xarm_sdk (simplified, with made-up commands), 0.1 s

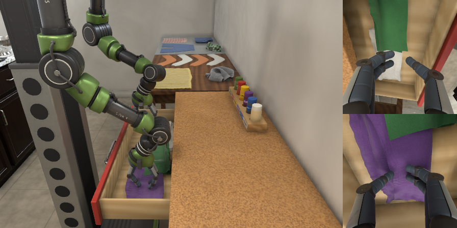R 238 -184 727, 2 0 -100, 100 0 2, 24, tips 0 -21 146, 12 20 147, -12 20 147. L 215 107 827, 9 0 -100, -100 0 -9, 24, tips 0 21 146, 12 -20 147, -12 -20 146. Base. Camera 382 -890 1369, -5 89 -45, 100 4 -2
right.set_servo_cartesian([238.5, -184.0, 727.0, 178.9, 0.1, 89.9])
right.set_gripper_position(161)
right.move_thumb(0.0, -21.1, 145.7)
right.move_index(11.5, 20.0, 146.7)
right.move_middle(-11.5, 19.7, 146.6)
left.set_servo_cartesian([215.4, 107.3, 827.3, -174.7, 0.0, -90.0])
left.set_gripper_position(163)
left.move_thumb(0.0, 21.4, 145.7)
left.move_index(11.5, -19.7, 146.6)
left.move_middle(-11.5, -19.9, 146.4)
base.move(0.0, 0.0, 0.0)

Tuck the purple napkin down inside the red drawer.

right.set_servo_cartesian([227.1, -184.2, 745.7, 178.9, 0.1, 89.9])
right.set_gripper_position(159)
right.move_thumb(0.0, -20.6, 144.9)
right.move_index(11.5, 20.4, 146.5)
right.move_middle(-11.5, 19.6, 146.2)
left.set_servo_cartesian([215.2, 107.3, 827.4, -174.7, 0.0, -90.0])
left.set_gripper_position(168)
left.move_thumb(0.0, 21.6, 145.5)
left.move_index(11.5, -19.8, 146.6)
left.move_middle(-11.5, -19.8, 146.6)
base.move(-0.1, 0.2, 0.0)
